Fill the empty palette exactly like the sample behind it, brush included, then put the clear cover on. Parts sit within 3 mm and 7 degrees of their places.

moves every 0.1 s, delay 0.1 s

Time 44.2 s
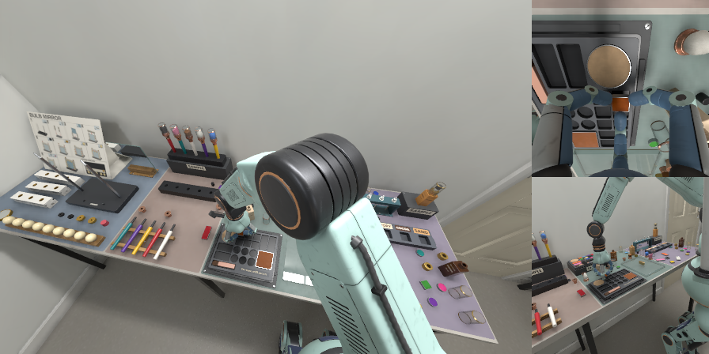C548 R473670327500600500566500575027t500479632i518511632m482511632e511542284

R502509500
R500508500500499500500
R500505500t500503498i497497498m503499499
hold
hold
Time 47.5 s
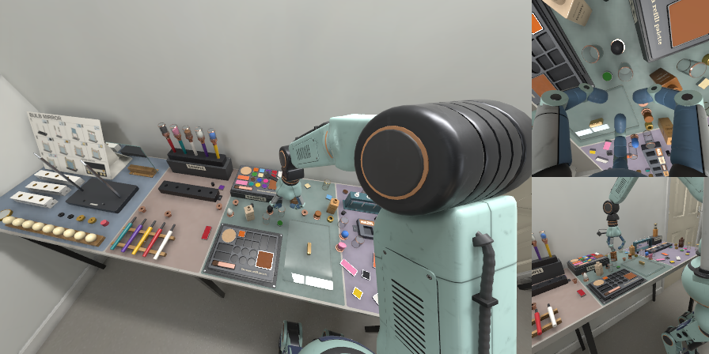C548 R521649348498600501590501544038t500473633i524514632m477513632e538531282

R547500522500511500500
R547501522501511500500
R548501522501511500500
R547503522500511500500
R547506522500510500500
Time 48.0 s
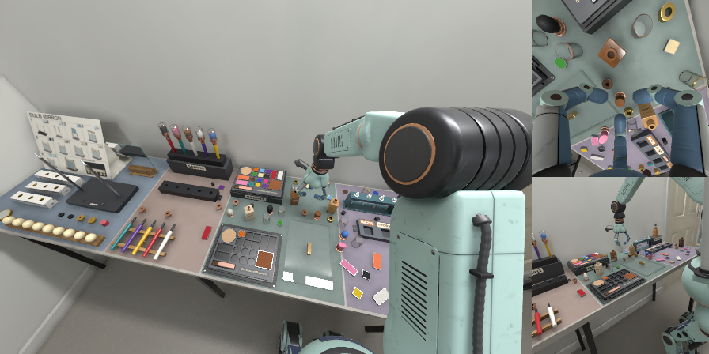C548 R548650359497600502597502524038t500473633i524514632m477513632e550535288

R546509522500509500500
R546514521501509500500
R539522518501509500500
R532531515501508500500
R520533509500506500500
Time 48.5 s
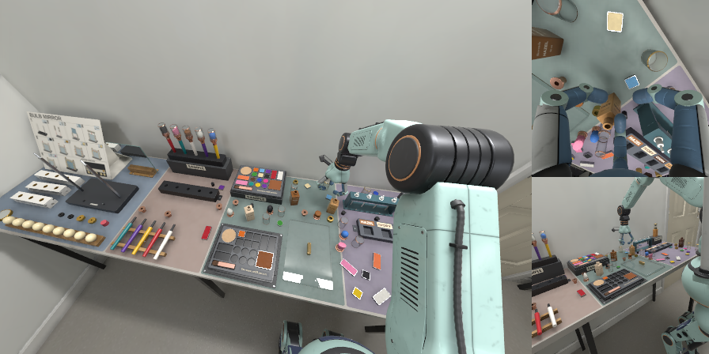C548 R572658370497600502600503506038t500473633i524514632m477513632e561546296

R508528503500504500500
R501519500
hold
R499501500
hold
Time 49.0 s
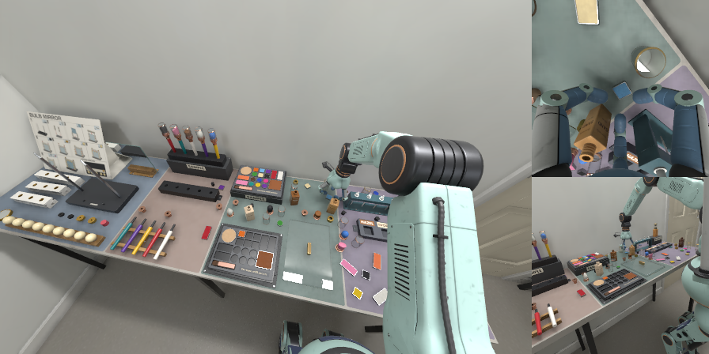C548 R576669372496600503600503502038t500473633i524514632m477513632e565555301

hold
R500509501t500501500
R500518502
R500520502
R500516500
R499510499
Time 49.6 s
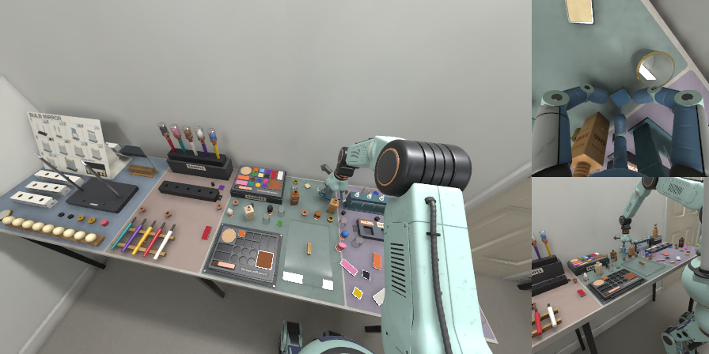C549 R576675372497600503600503502038t500473633i524514632m477513632e565559303

hold
R500500500
hold
Rt500506500i496497500m505497500
Rt500501500i499500500m501500500
Rt500502499i497498499m504498499
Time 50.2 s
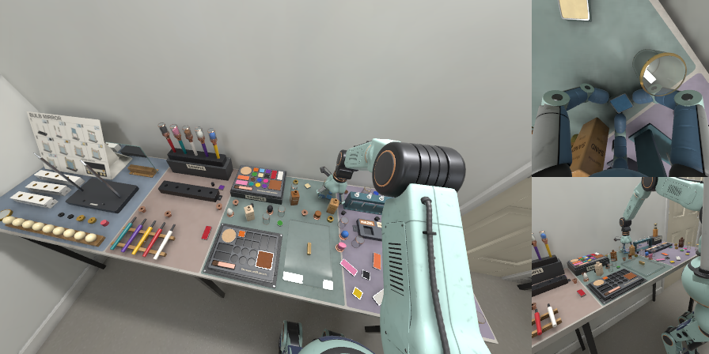C548 R576677372497600503600503502036t500475633i523513632m477513632e565560304

Rt500503500i496498500m504498500
hold
Ri497498501m504498501
Rt500498500i496498501m499500500
Rt500500499i499500500m501499499
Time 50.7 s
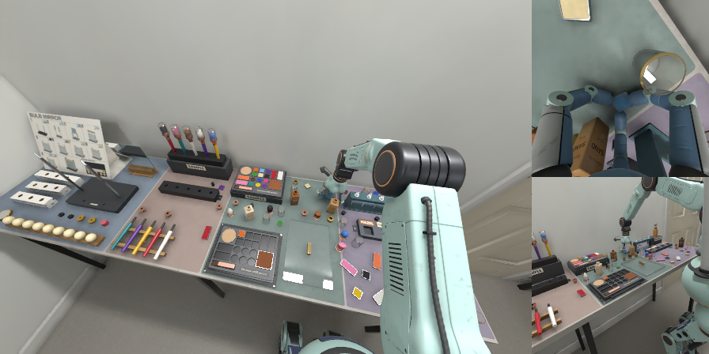C548 R576677372497600503600503502027t500478633i518511632m482511633e565560304

Rt500502498i497499498m504497497
Ri498499498
hold
Ri499499499
R500499500
R500491500500499500500
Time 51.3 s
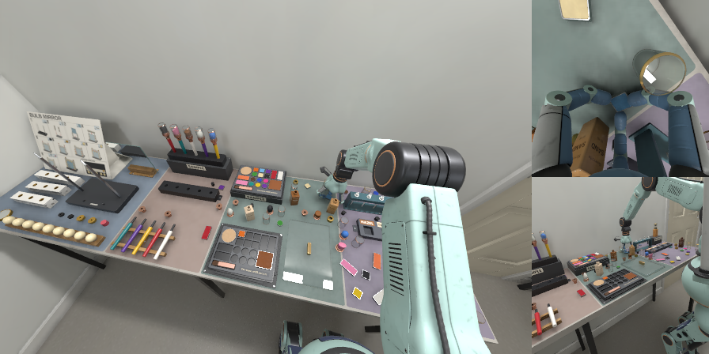C548 R576677372497600503600503502027t500478632i517510632m481511633e565560304

R500480500500498500500
R497466498501493500500i498499499
R493456494500487499500
R485456487500483499500t500503499
R477462480500482499500i497499499
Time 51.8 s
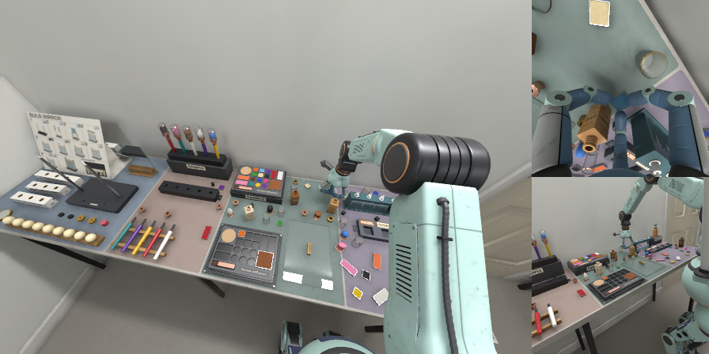C548 R574663371497600503599503513027t500478632i517510632m482511633e564551299

R472474476500482499500m505497497
R469483473500481500500
R467491472499481500500
R468495472499482499500t500504498
R468498473499482499500
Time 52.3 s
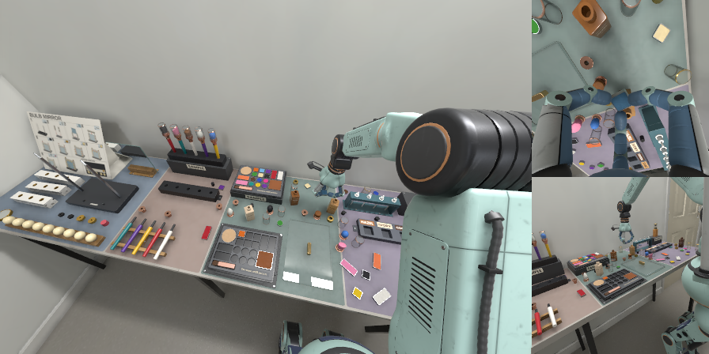C548 R559650358498600503588501547026t500478633i517510632m482511633e556535287

R468500475500482500500
R468500476500481500500
R468500477499481500500
R467500480499482500500
R466500481500482500500
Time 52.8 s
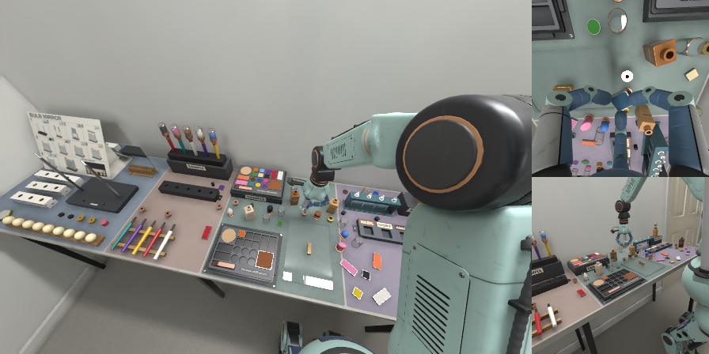C548 R541650344498600502567500575026t500478633i518510632m482511632e548528280

R466500482500482500500
R464500483500481500500
R463500485499481500500
R463500486499482500500
R462500488500482500500
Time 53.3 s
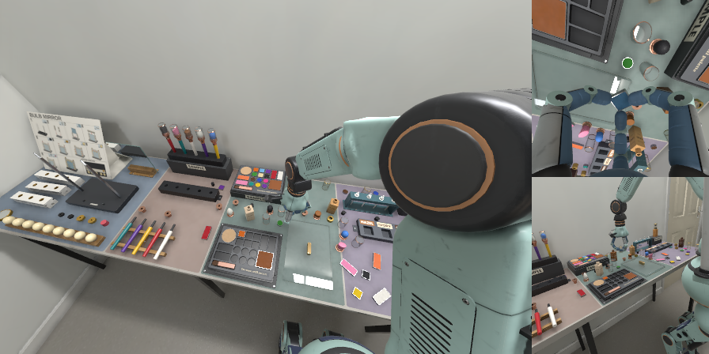C548 R521650335499600501536499593026t500478633i518510632m482511632e540525276

R461500489500482500500
R458502489499481500500
R457505489499481500500
R457511489500481500500
R459518489500482500500
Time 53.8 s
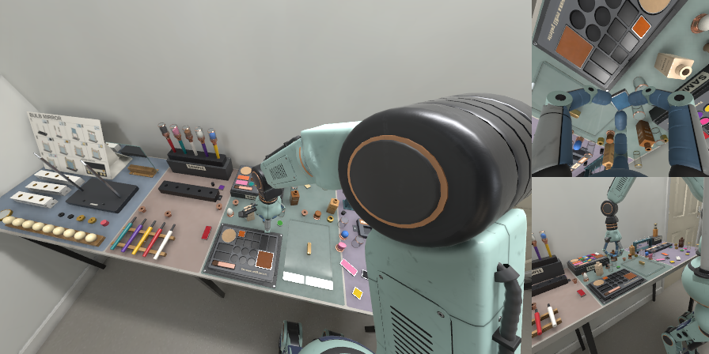C548 R498651329500600500501500600026t500478633i518510632m482511632e529527275

R466529491500483500500
R476538494500484500500i497497498m504497498
R487535497500489501500
R496527499500493501500
R501514500
